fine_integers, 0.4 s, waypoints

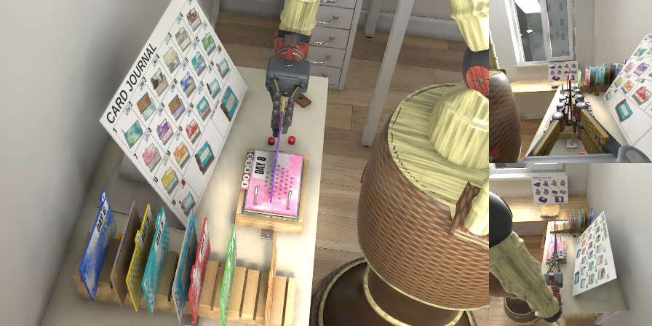R 383 79 906, -30 95 0, 95 30 -1, 2. Camera 99 953 1876, 24 -59 -77, -90 -43 5
38273,7921,90556,-9856,-13341,-9723,201

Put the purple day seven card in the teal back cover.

38427,7923,91295,-10682,-12624,-8664,1
